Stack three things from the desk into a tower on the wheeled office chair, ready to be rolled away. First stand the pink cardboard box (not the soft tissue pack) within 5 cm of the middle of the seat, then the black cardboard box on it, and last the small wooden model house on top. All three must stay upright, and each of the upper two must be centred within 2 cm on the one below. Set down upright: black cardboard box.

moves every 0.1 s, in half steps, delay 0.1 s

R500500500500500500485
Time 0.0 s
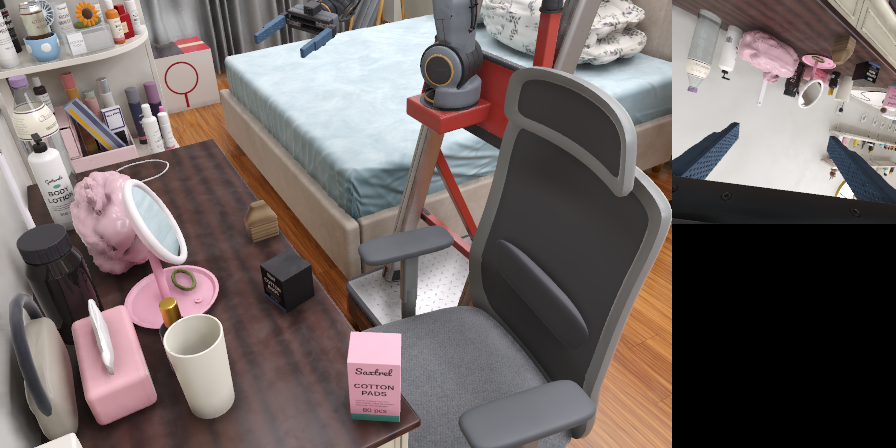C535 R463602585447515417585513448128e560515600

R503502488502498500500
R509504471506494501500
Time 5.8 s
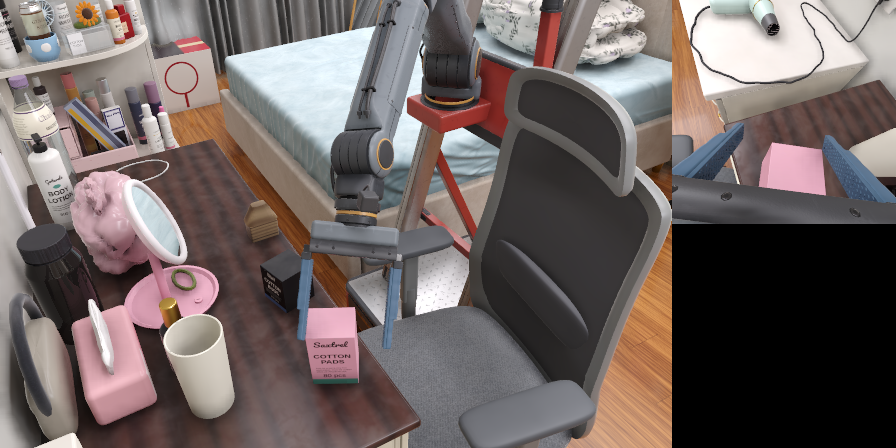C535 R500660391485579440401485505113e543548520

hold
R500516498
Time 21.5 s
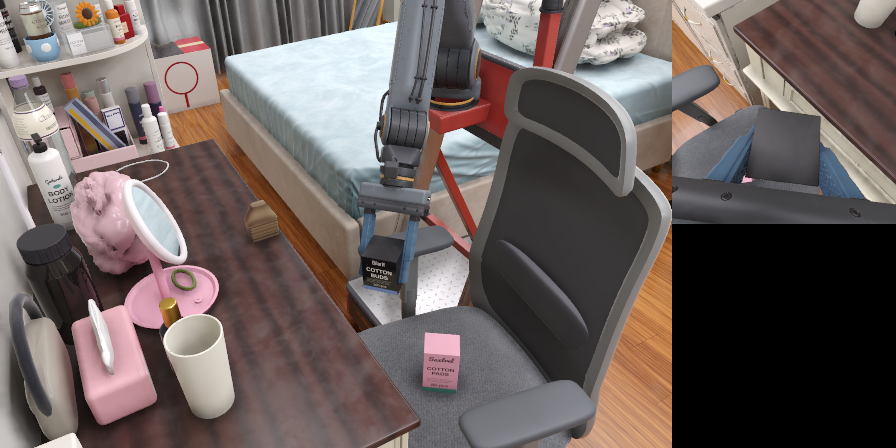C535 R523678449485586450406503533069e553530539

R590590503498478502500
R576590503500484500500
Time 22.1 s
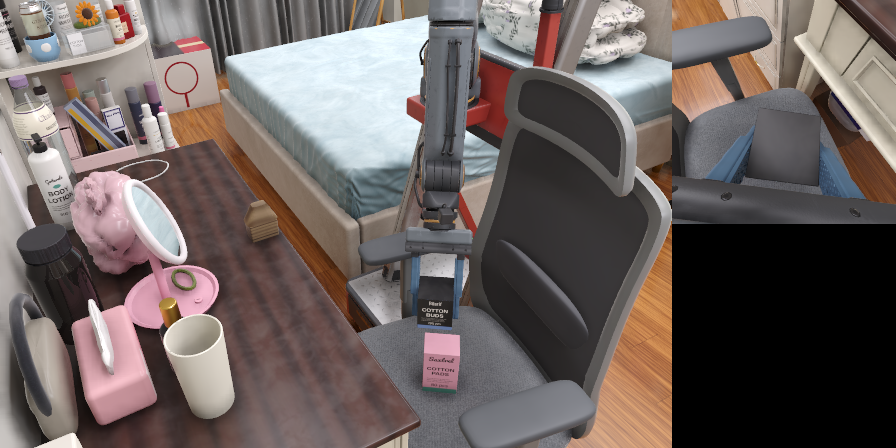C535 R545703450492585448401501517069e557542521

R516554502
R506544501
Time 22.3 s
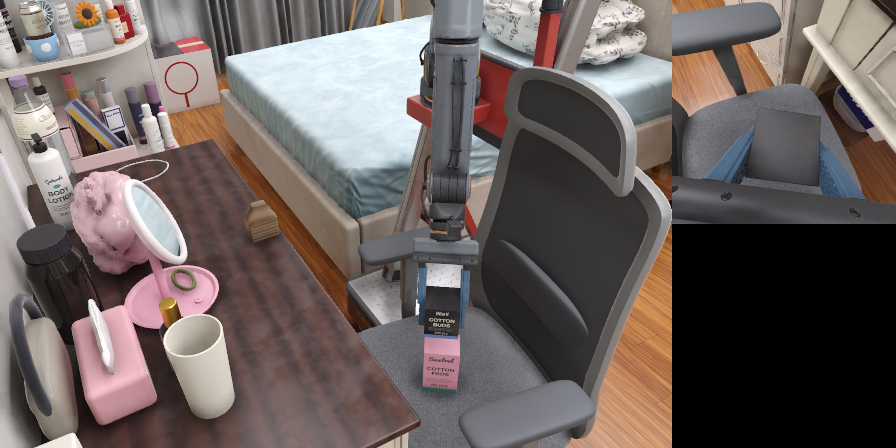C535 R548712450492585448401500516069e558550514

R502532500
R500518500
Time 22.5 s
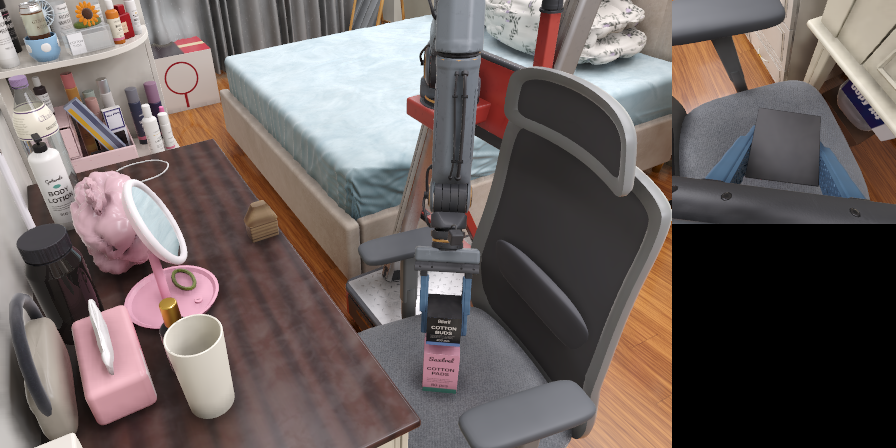C535 R549715450492585448401500515069e558551513

hold
hold
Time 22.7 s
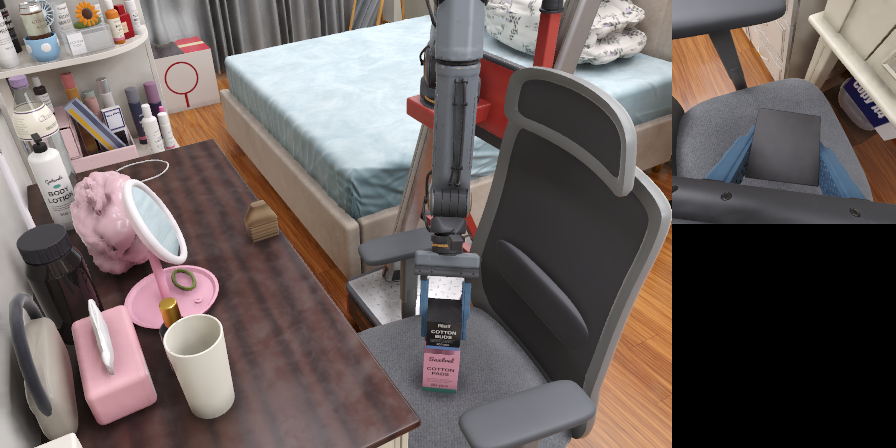C535 R549717450492585448401500515069e558553511

hold
R500500502
R500504502
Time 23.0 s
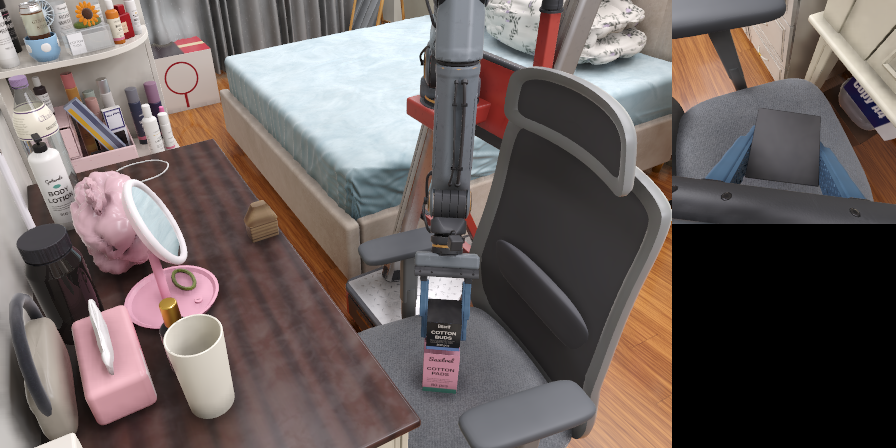C535 R549717450492585448401500515069e558553511

R500508502
R498508502
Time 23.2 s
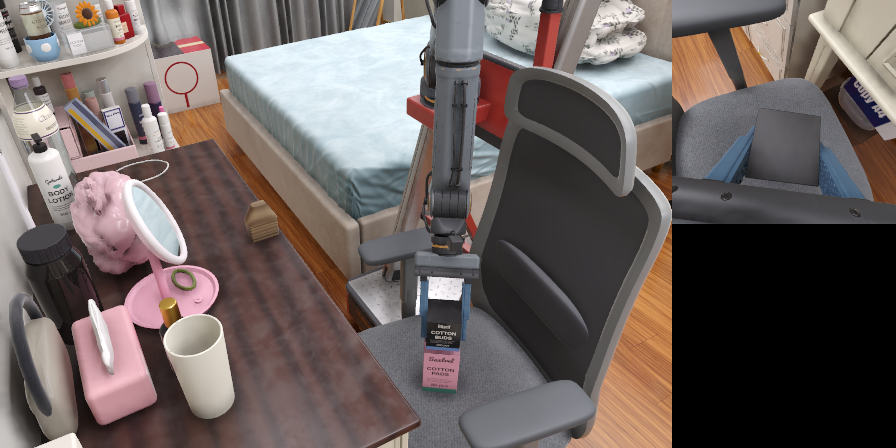C535 R549718450492585448401500515069e558554510

R498508502
R500506500
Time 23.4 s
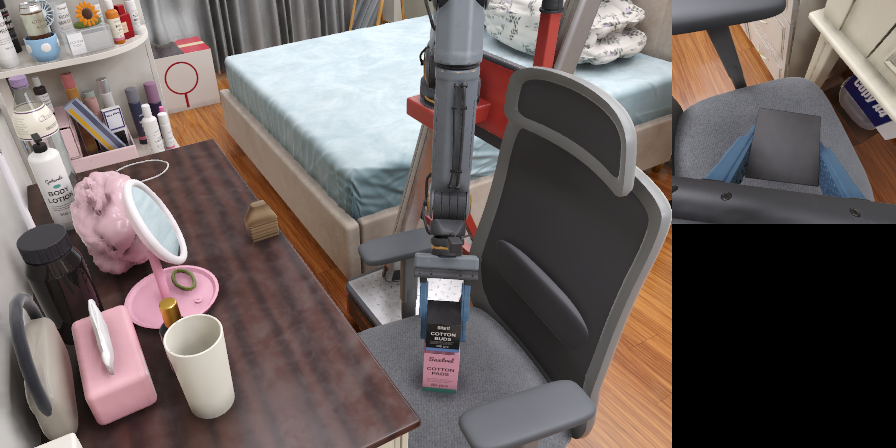C535 R548719451492585448401500515069e558554510

R500504500
R500504500
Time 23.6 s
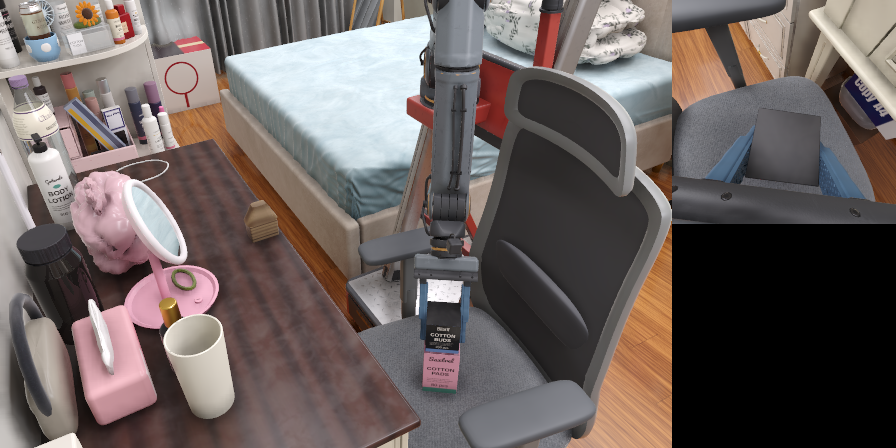C535 R548720451492585448401500515069e557555510

R500504500
R500504500
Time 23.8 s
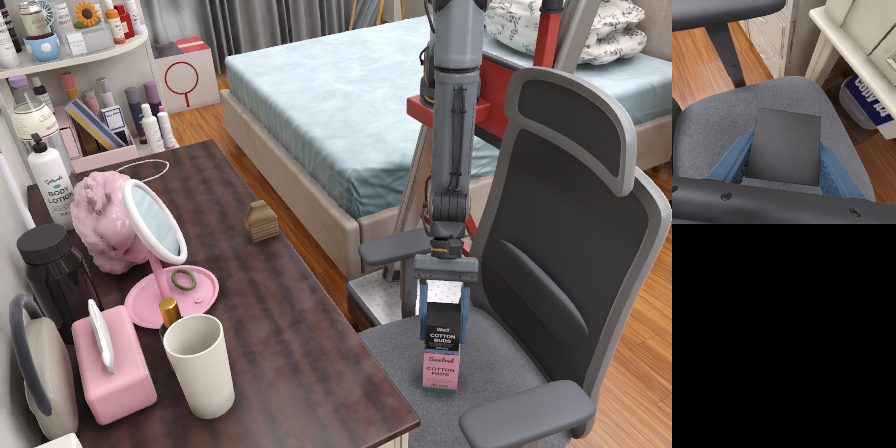C535 R548720451492585448401500515069e557556509

R500504500
R500506500
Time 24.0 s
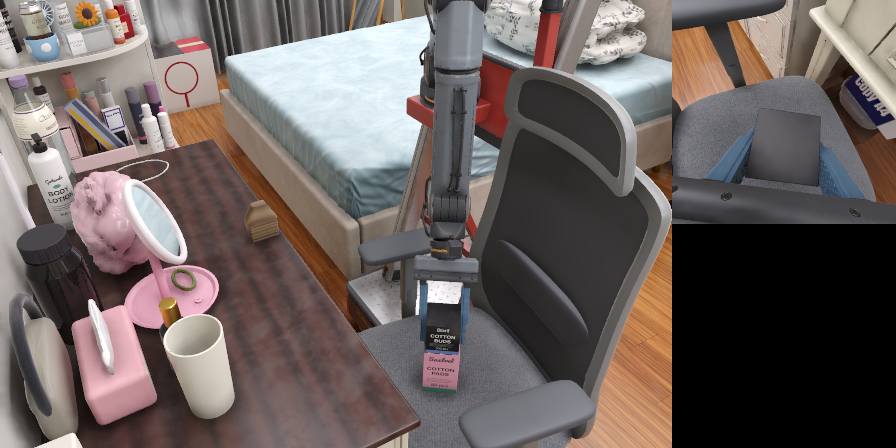C535 R548721451492585448401500515069e557556509

R500506500
R500500500
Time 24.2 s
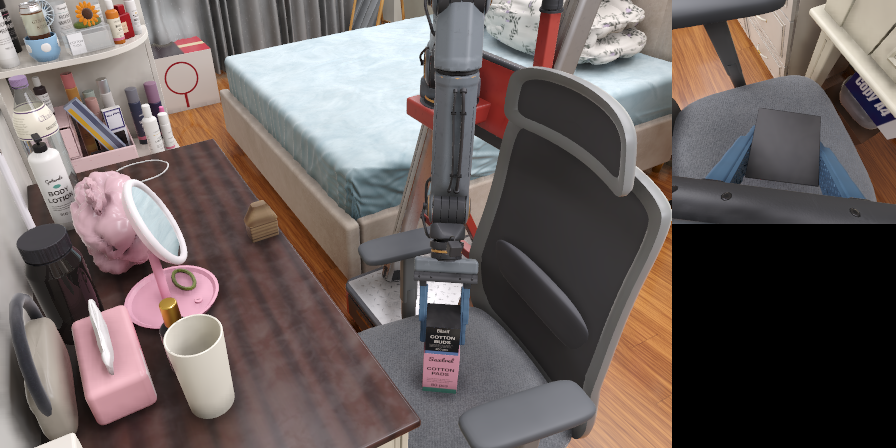C535 R548721451492585448401500515069e557556509

R500498500
hold
hold
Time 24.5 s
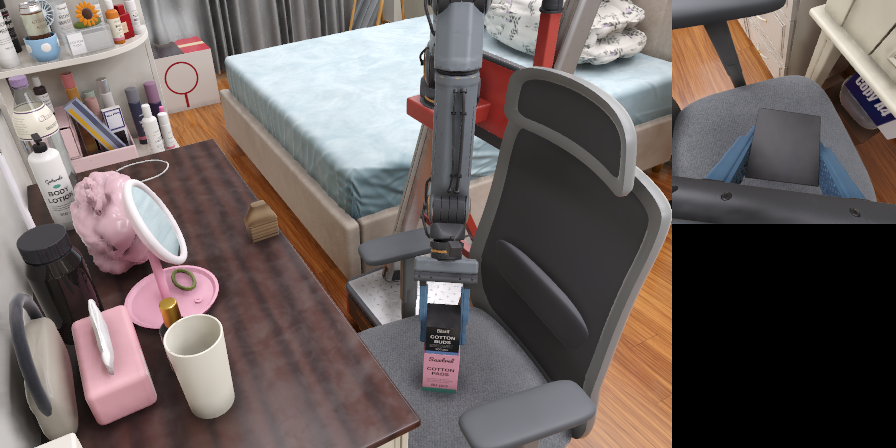C535 R548721450492585448401500516069e557556509

hold
hold
R500500500500500500534
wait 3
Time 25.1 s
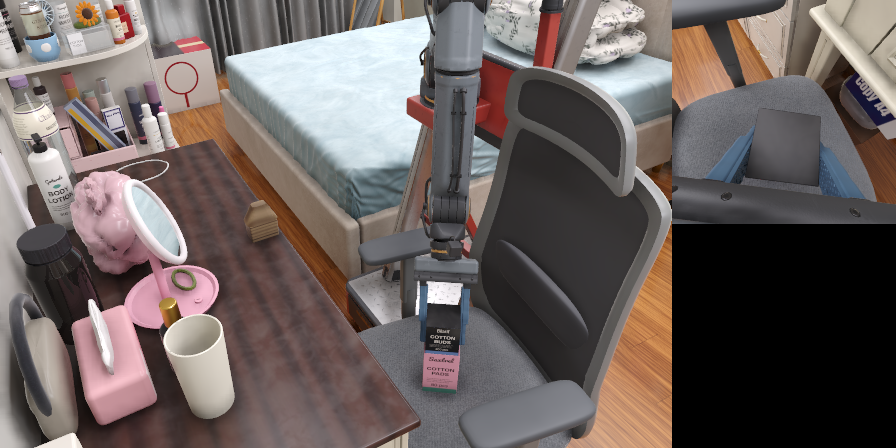C535 R548721450492585448401500516069e557556509

hold
hold
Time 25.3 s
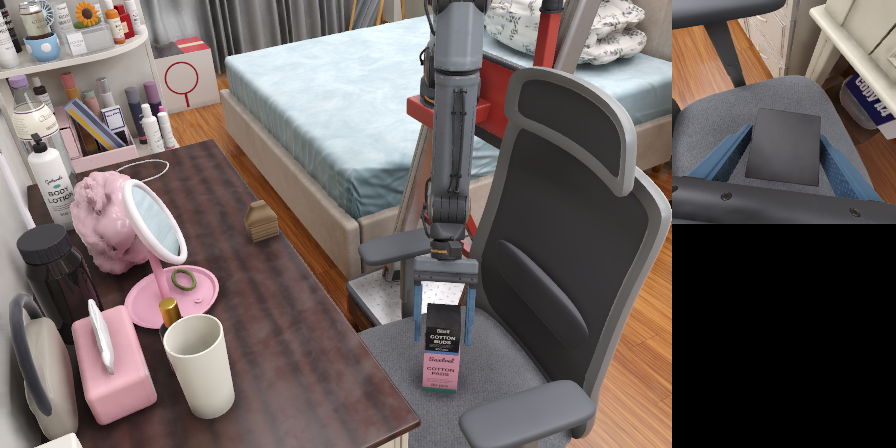C535 R548721450492585448401500515101e557556509

R500498500
R500484500
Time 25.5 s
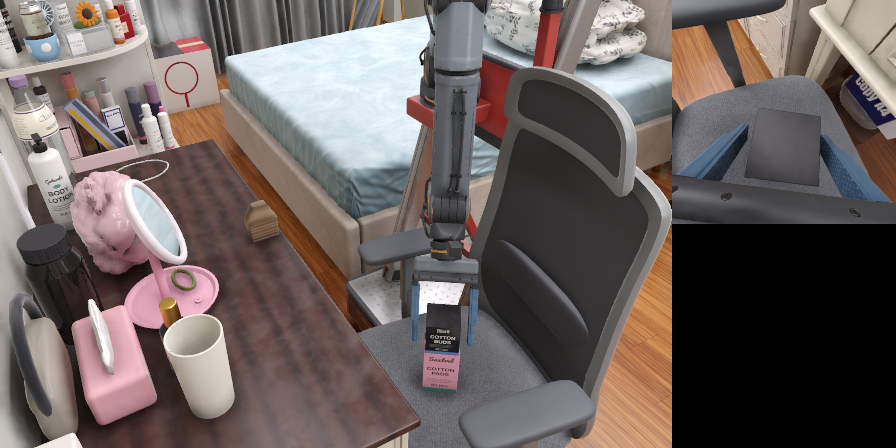C535 R548721450492585448401500515103e557556509

R500464502
R500444502
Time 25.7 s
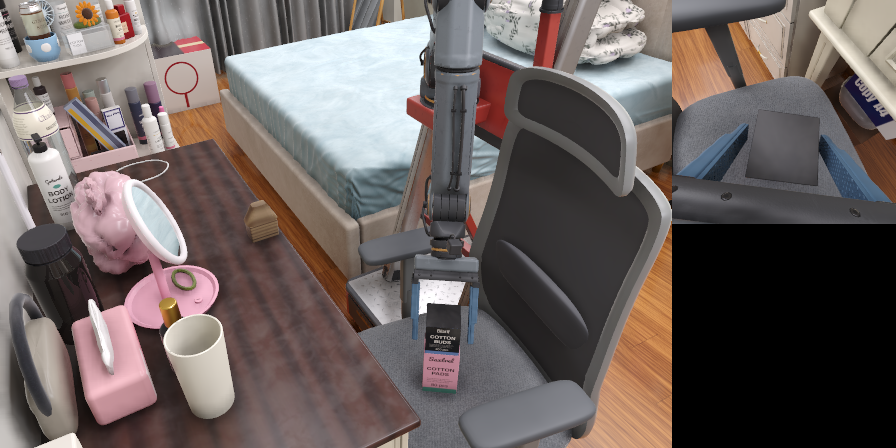C535 R548717451492585448401500515103e558553511

R496432504
R481420512500502498500
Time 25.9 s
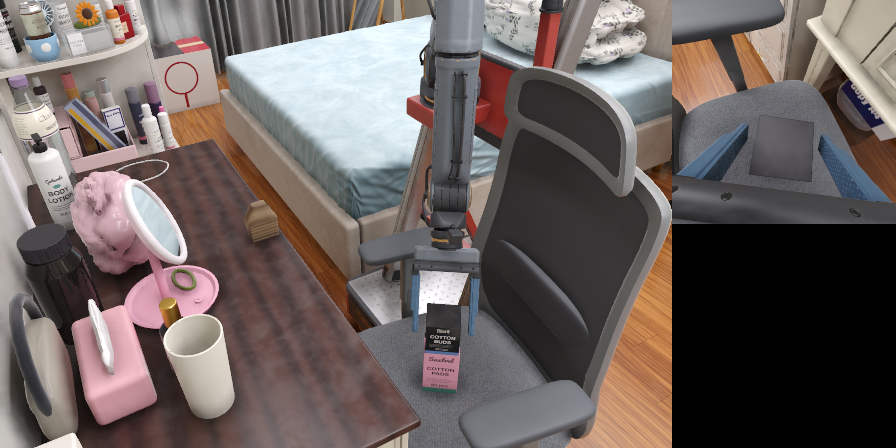C535 R548712451492585448401500515103e558551513

R463412527500504496500
R446412539500506496500
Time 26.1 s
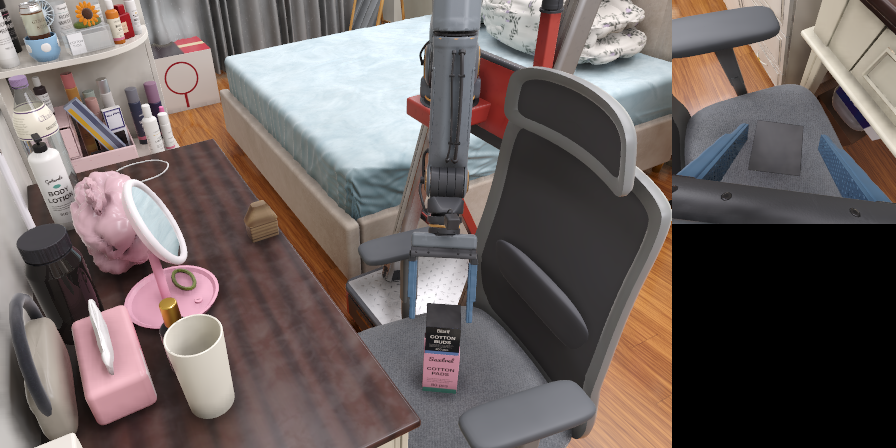C535 R544701453492585448401501517103e557540524

R433420548502508496500
R420426554504510498500
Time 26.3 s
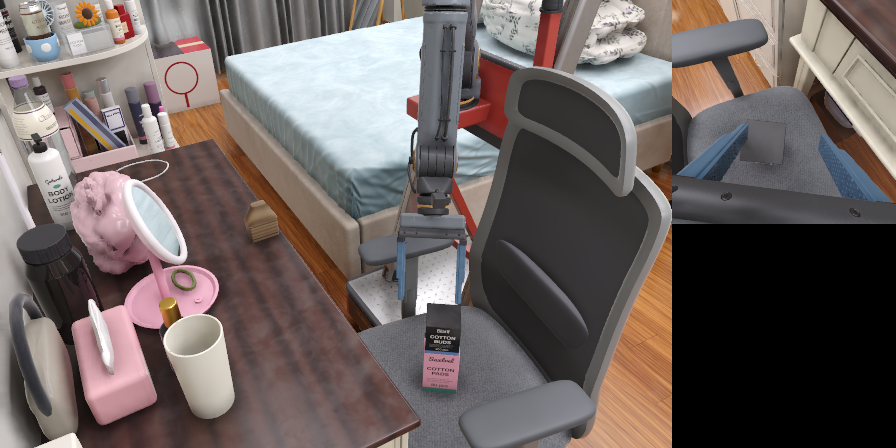C535 R538692458492585448402503520103e554533534

R414432558506512501500
R412436562506520501500
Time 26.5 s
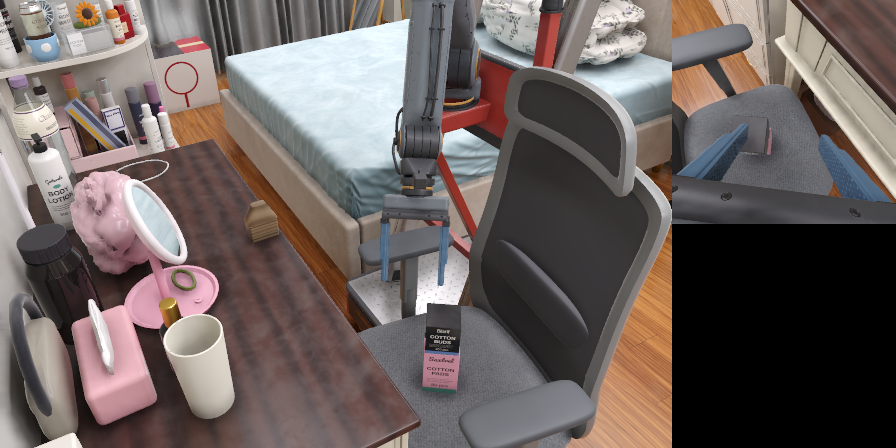C535 R531686463491586450403503522103e553530539

R410440561504530500483
R405442563502540498500
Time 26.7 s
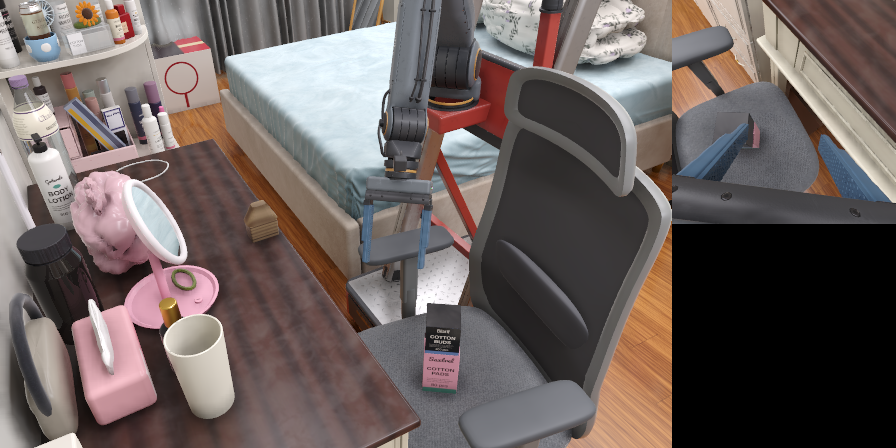C535 R519678471485587452406502533103e552524552

R401444563502546496500
R401446565501550494500
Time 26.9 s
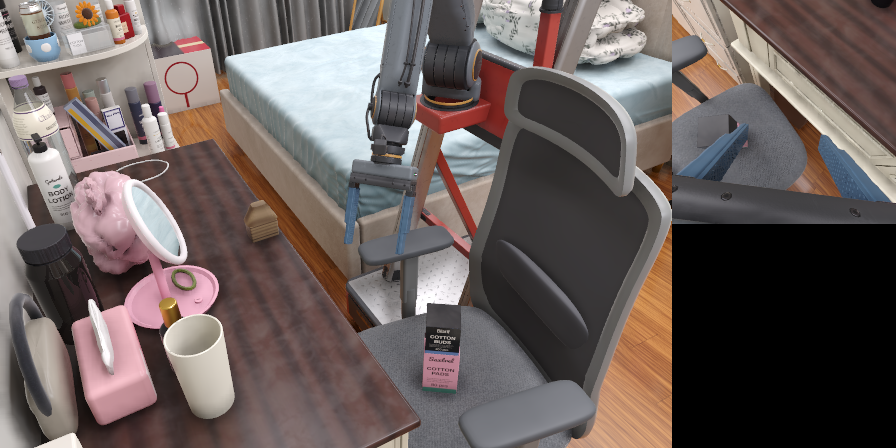C535 R509673477479587456413503548095e552521559

R399446566500552496500
R397448566500552498500
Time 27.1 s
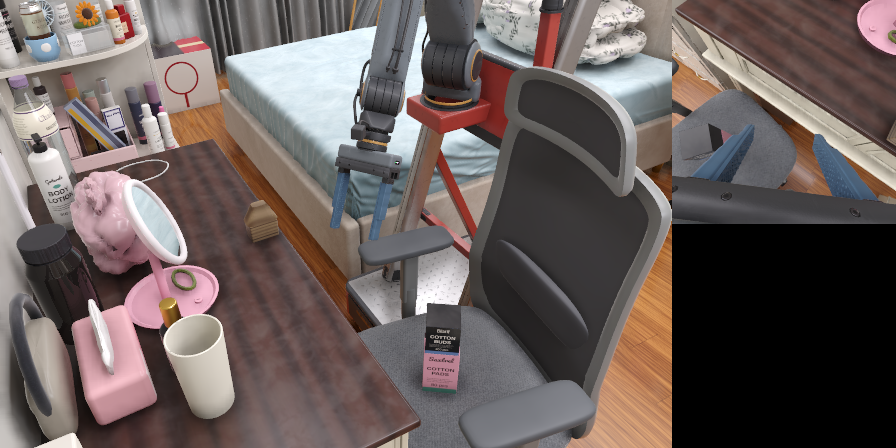C535 R500668484473588460423505564086e553519565

R395450564500550500500
R402456559500540504500
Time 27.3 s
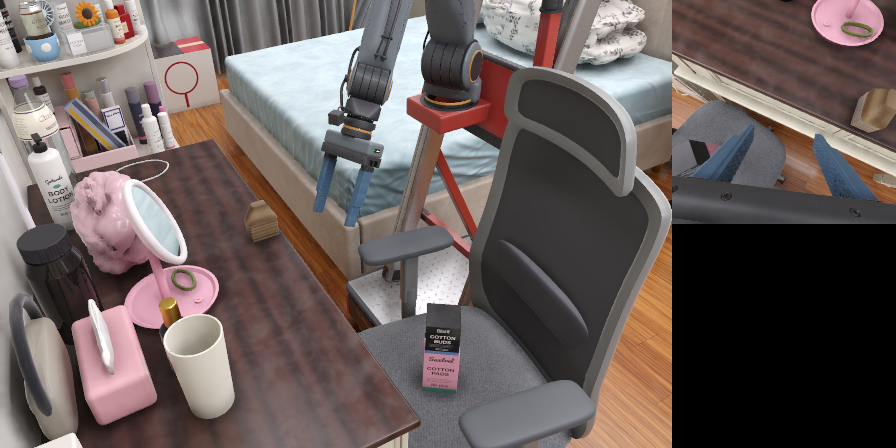C535 R492664489468588464433506574086e553518567

R410460555501530508500
R421470548503524508500
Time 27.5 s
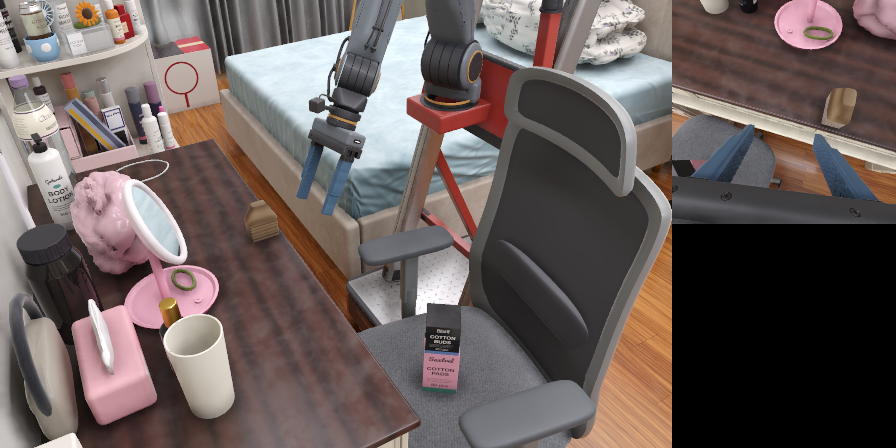C535 R482660496462587468443505582086e553518571

R428476539503518508500
R437484530503514508500
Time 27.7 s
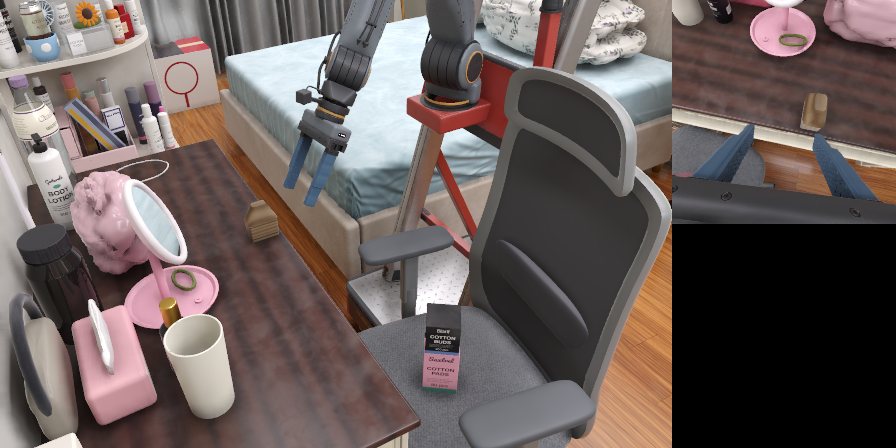C535 R472657501457586473450502587086e552517573

R445492525501512506500
R456502516502510504500
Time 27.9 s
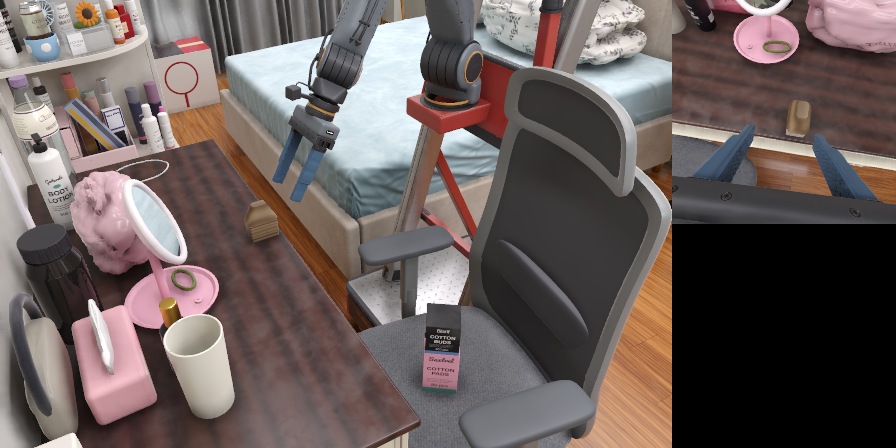C535 R467656503454585475453501588086e552517573

R467508509500508502500
R484508502
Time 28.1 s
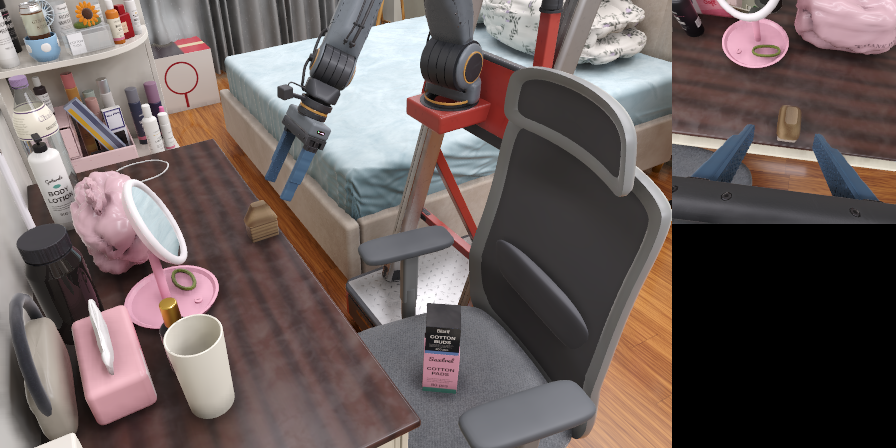C535 R463656505453585477456500590086e550518572

hold
hold
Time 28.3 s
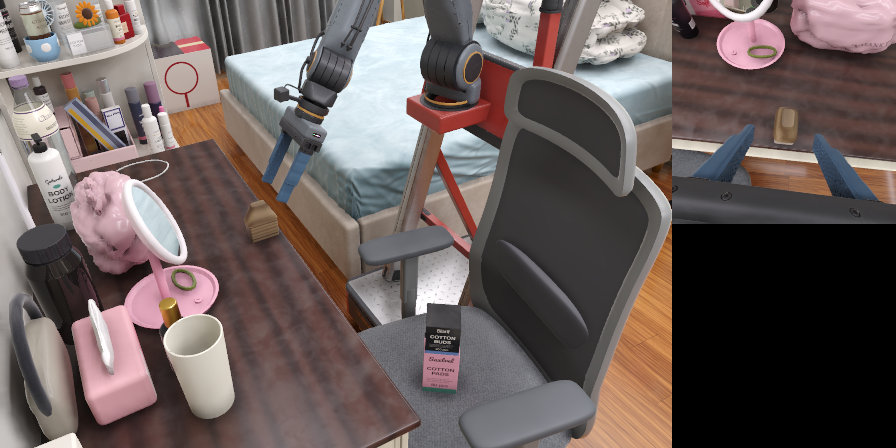C535 R462657505452585477457501590086e548519571

hold
R490514499
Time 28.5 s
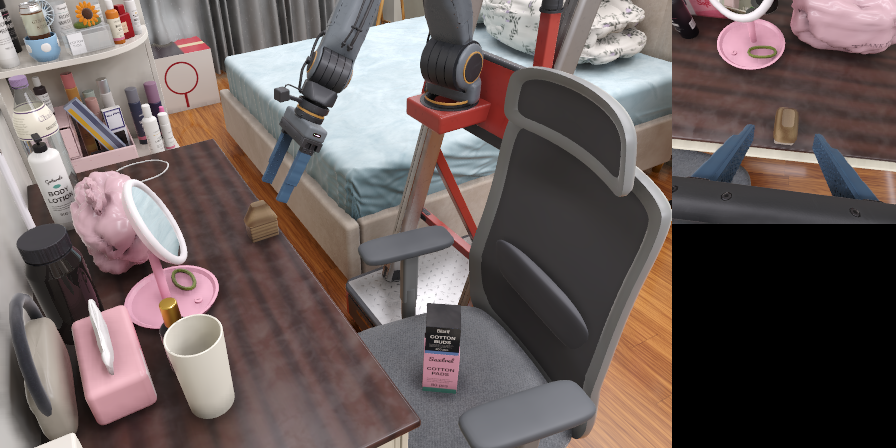C535 R462657505452585477457500590086e548519571

R480530496
R475546493502498500500
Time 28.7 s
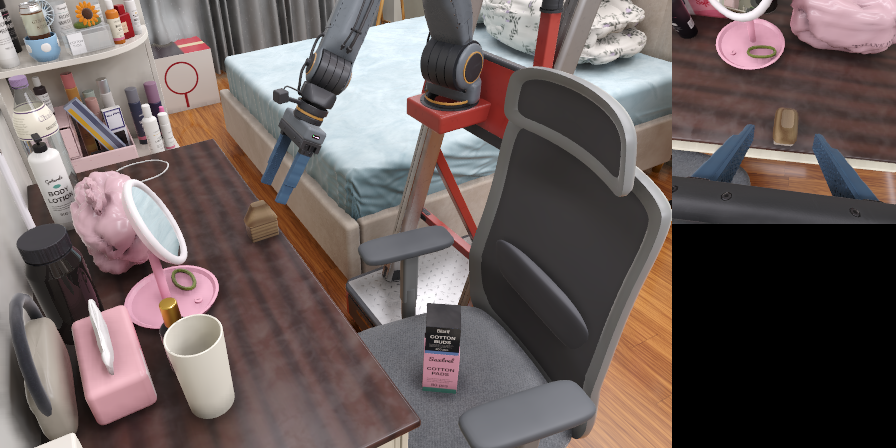C535 R460660505452585477457500590086e545520569

R473550491500496500500
R469554491
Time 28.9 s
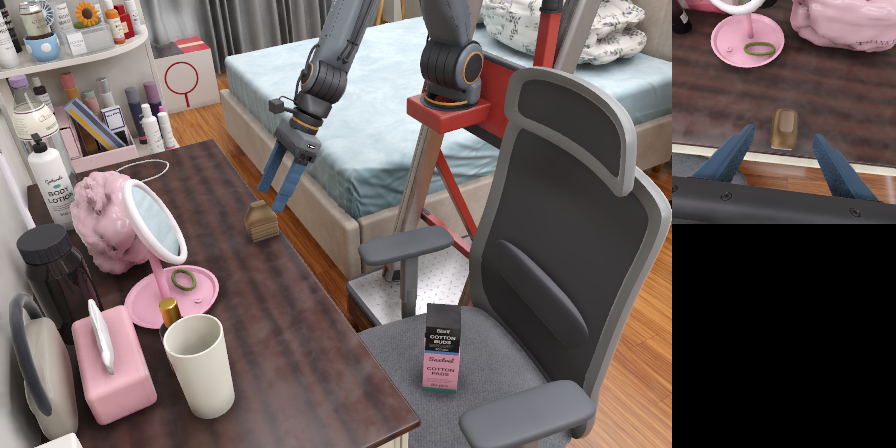C535 R458664504452585477456500590086e543521567

R469552489500498500500
R473548487
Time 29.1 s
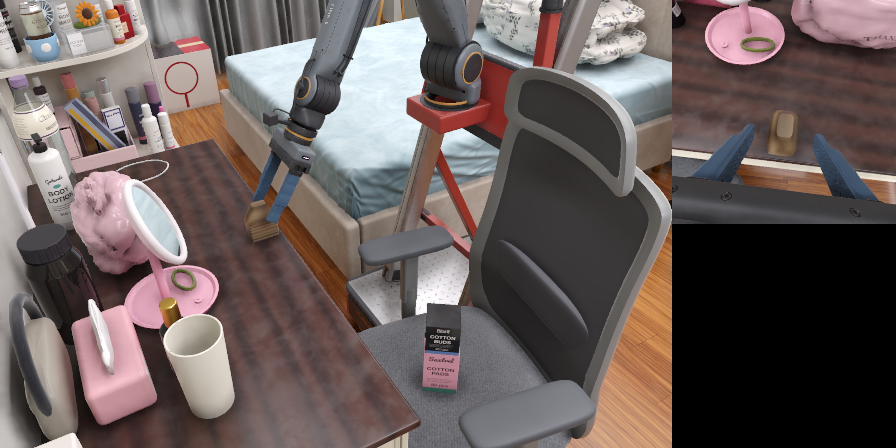C535 R454670503453585476455500590086e537524563

R475542488
R479532490
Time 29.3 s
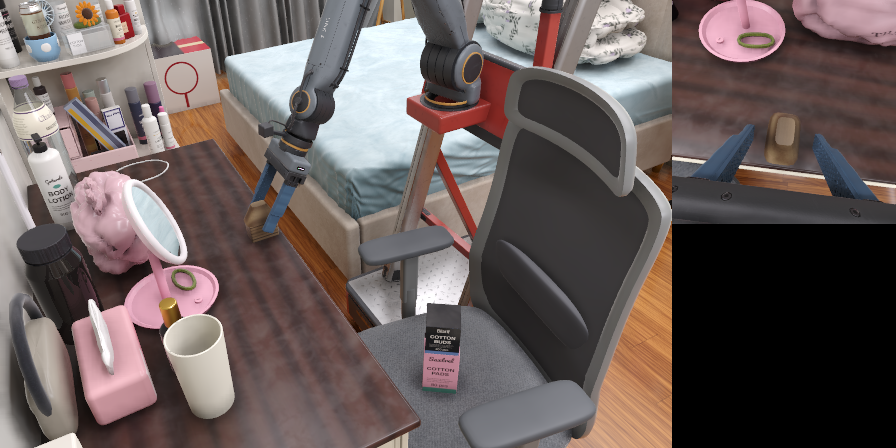C535 R452675502453585476455500589086e532527559

R485524492500500500460
R490514495500500500460
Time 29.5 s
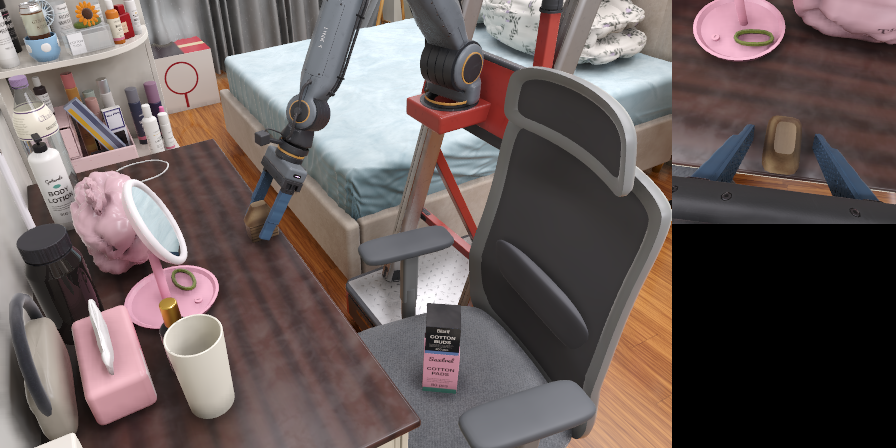C535 R450679501453585476455500589086e529529557

R494508497500500502460
hold
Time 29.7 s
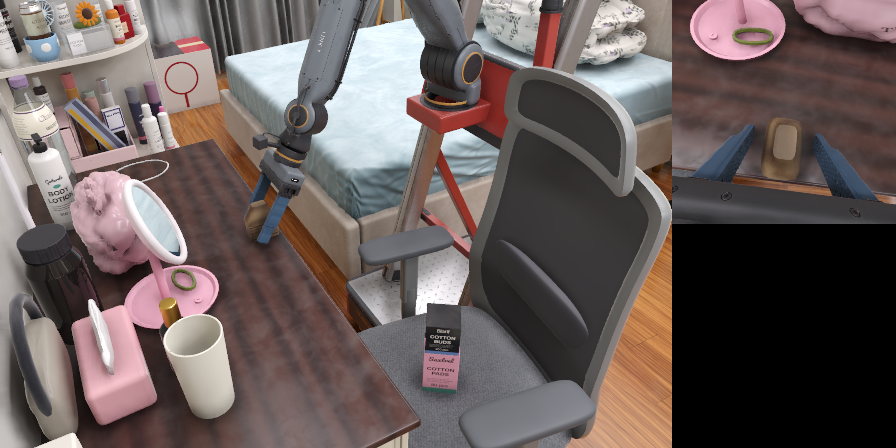C535 R449680500453585476455500589086e527531555

R500500500500500500500
R500498500500500500470
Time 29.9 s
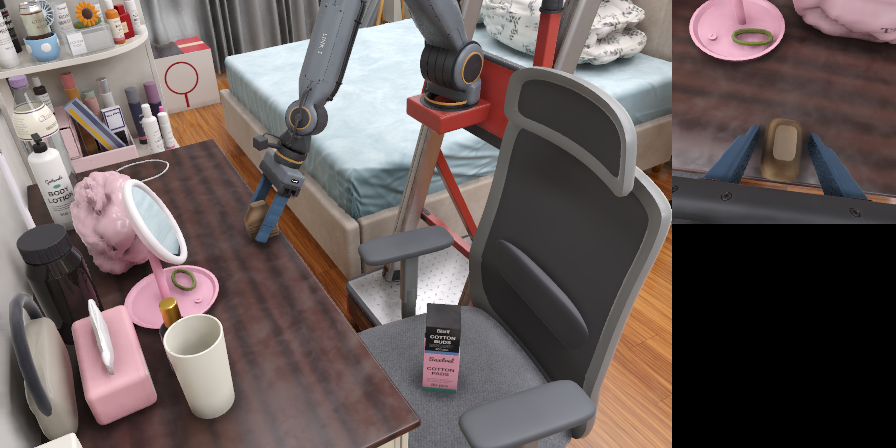C535 R449680500452585476455500589050e527531555

R500500500
hold
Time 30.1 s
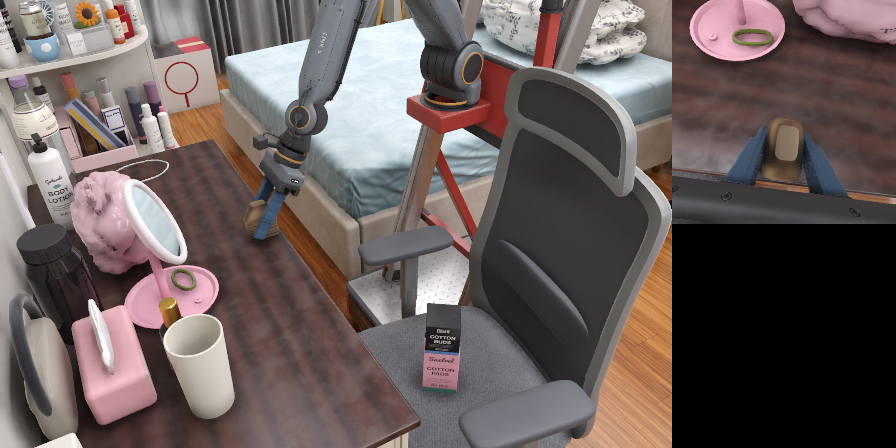C535 R448680500452585476455500589046e527531555

R500498500
R500484500500500500494
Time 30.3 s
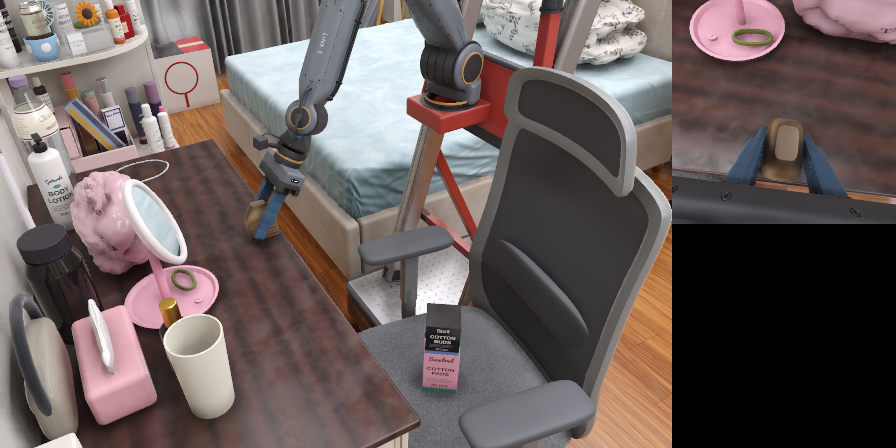C535 R449680500452585476455500589046e527531555

R500466500
R502456500
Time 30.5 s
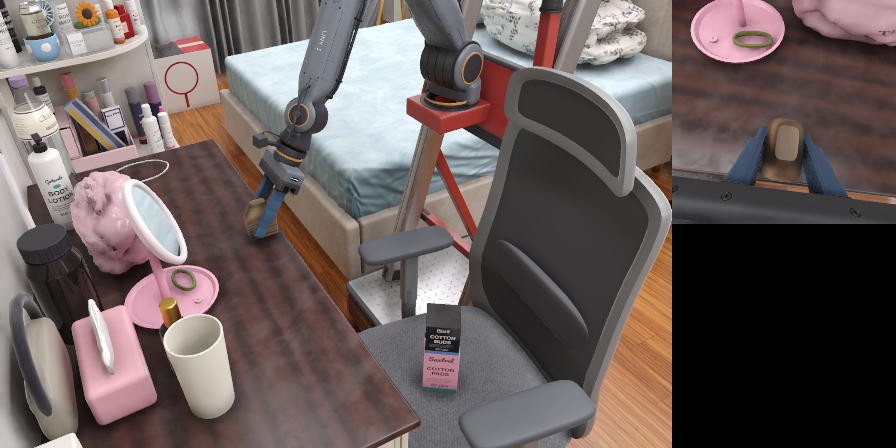C535 R448677500452584476455500589046e529529557

R502452500
R500452500
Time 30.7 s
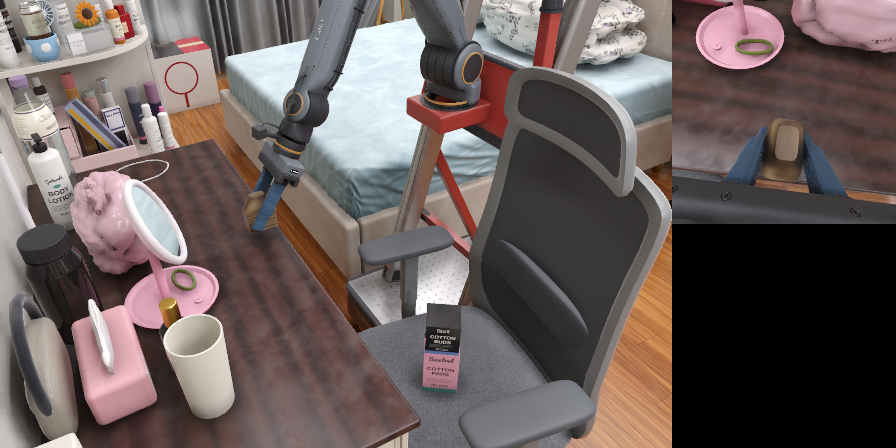C535 R449672500452584476455500589046e532527559

R500458500
R500470500
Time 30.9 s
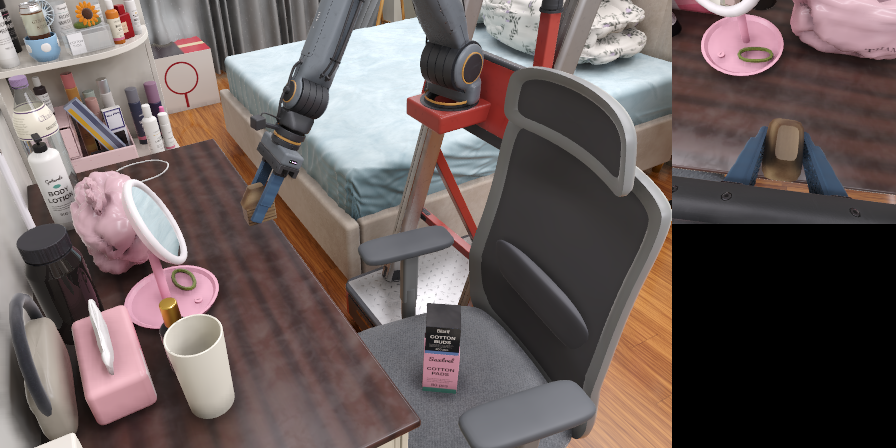C535 R449667500452585476455500589046e534525561

R500482500
R500496500
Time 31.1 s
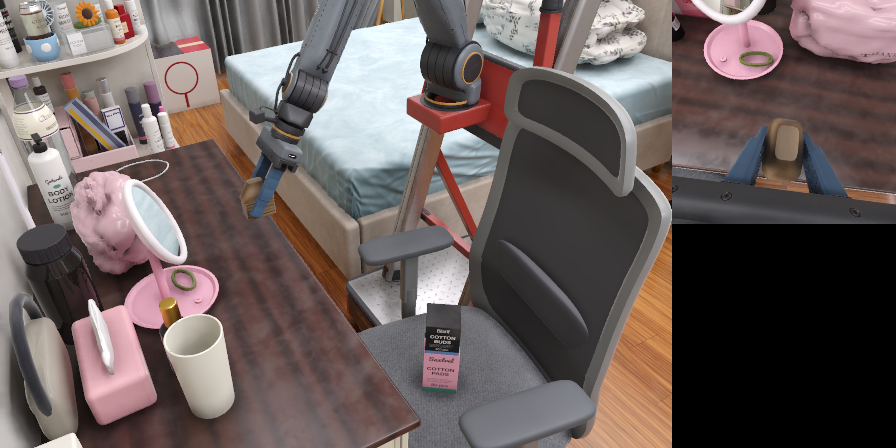C535 R449665500452585476455500589046e536525562

hold
hold
R517502492500496498500
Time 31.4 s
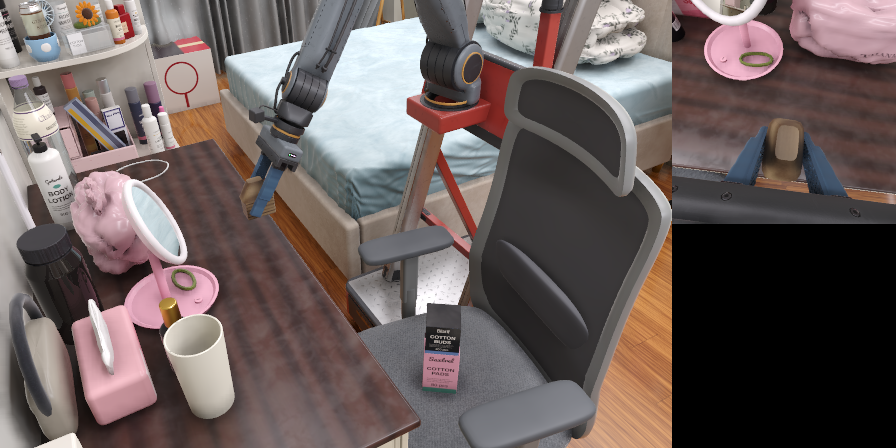C535 R449665500452585476455500589046e536525562

R536506481500492496500
R555508471500488496500
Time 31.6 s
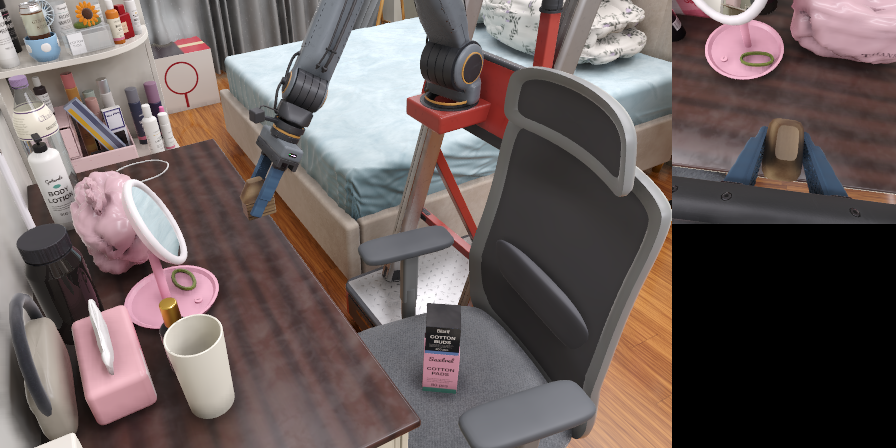C535 R450666500453585476454500589046e536524562

R570514465501484494500
R587516456501478494500
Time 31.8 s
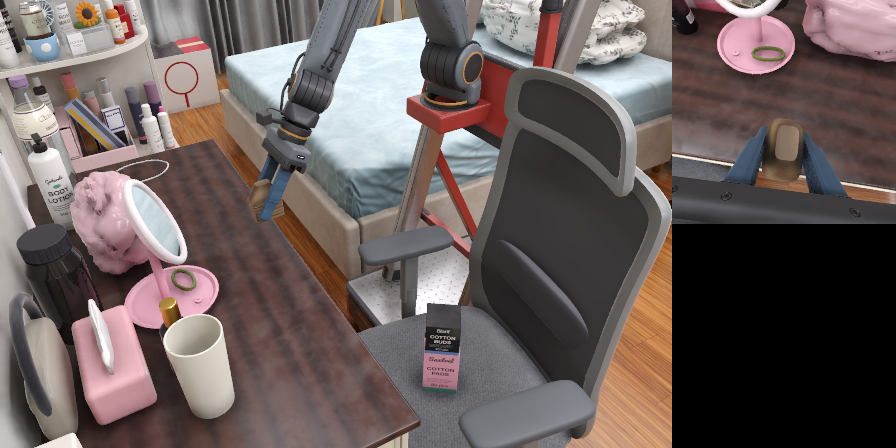C535 R455666497455586474451500587046e538524562

R599520451501472494500
R610522444500466496500
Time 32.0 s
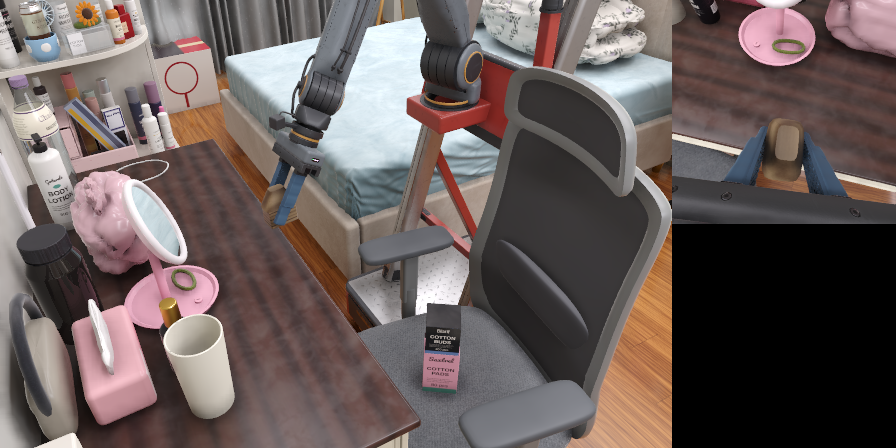C535 R464668492459587471444501583046e540524561

R614526441498462496500
R618526441498458496500
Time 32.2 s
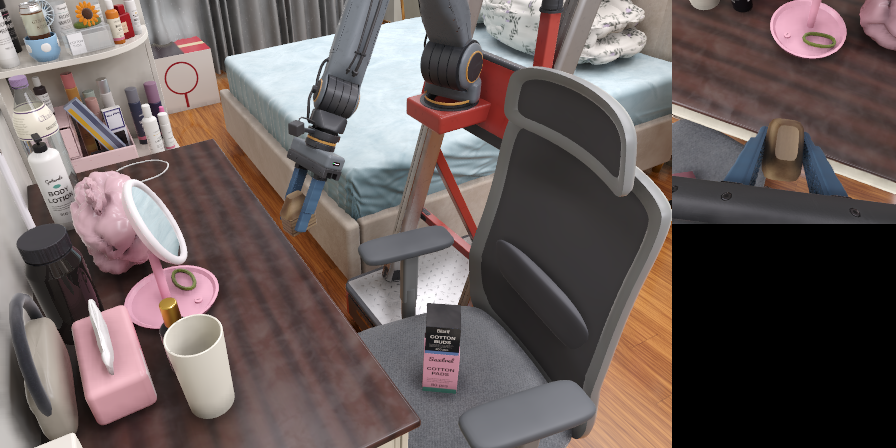C535 R478670485465587466432502574046e544523559

R620528443498458498500
R618528441498456500500
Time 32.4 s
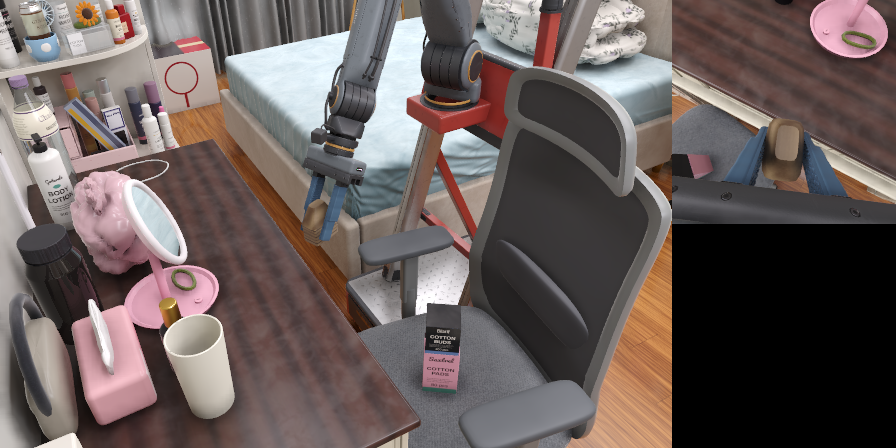C535 R487672480470587462424502565046e545523558

R618532441498456500500
R618532441496456502500
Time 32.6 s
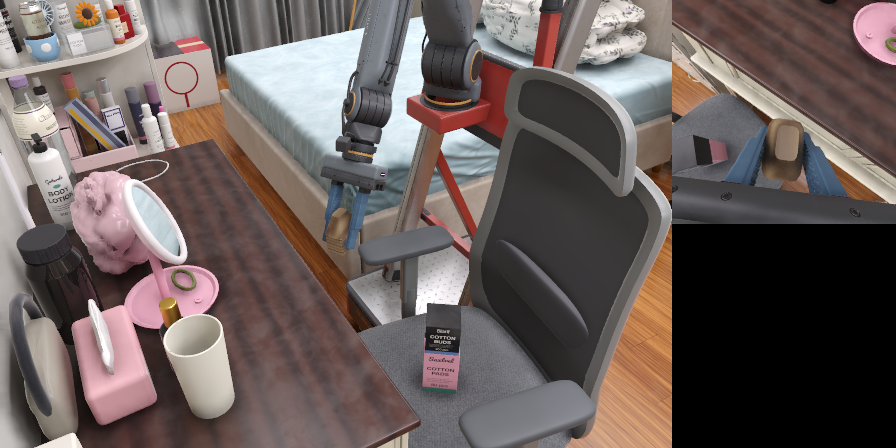C535 R499674474476587458415502553046e547524555

R618532443496458502500
R614534445496466502500
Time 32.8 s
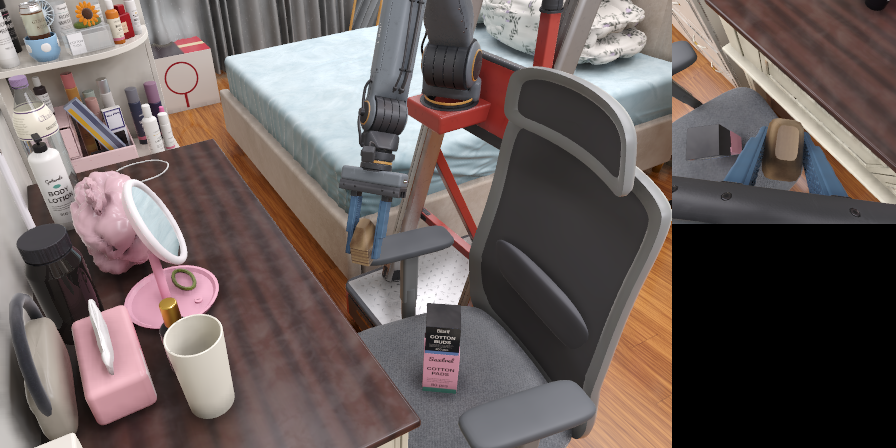C535 R515678467484587453406502535046e550526549

R610536446496474500500
R595536453496482500500
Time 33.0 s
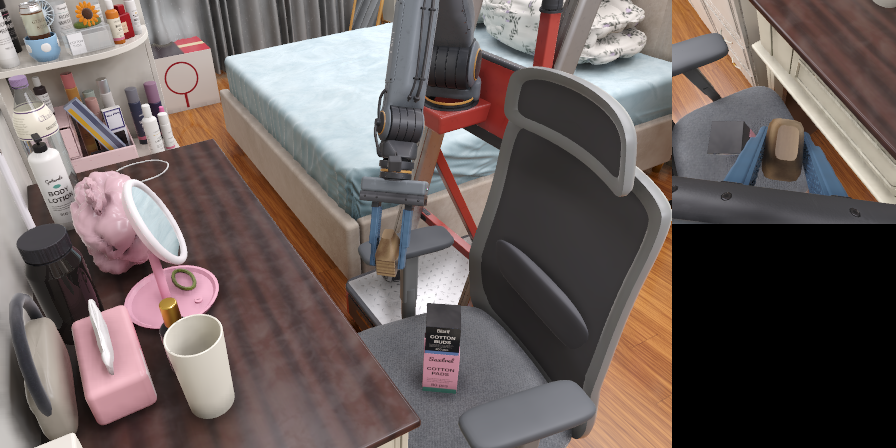C535 R527681461489586451403502525046e553528543

R583534458496488502500
R570538465496492502500
